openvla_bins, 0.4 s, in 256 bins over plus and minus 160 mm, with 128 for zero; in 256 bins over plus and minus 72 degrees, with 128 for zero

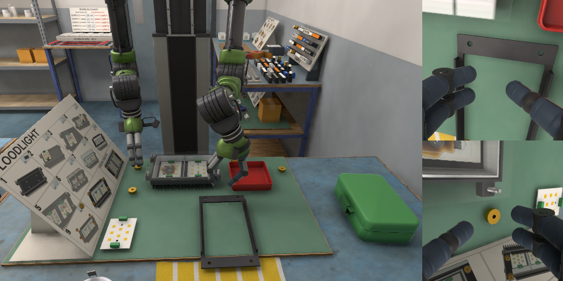R -234 67 865, 15 98 -11, 16 -13 -98, 35, tips 0 -27 145, 12 26 147, -12 26 146. L 36 116 779, -20 86 47, 98 15 14, 27, tips 0 21 144, 12 -23 146, -12 -23 146. Base. Camera 1347, 1 -87 -50

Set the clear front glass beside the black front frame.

138 119 138 136 55 100 71 128 128 128 128 128 128 128 128 128 125 94 184 127 119 145 71 128 132 129 128 126 129 128 126 129 128 128 128
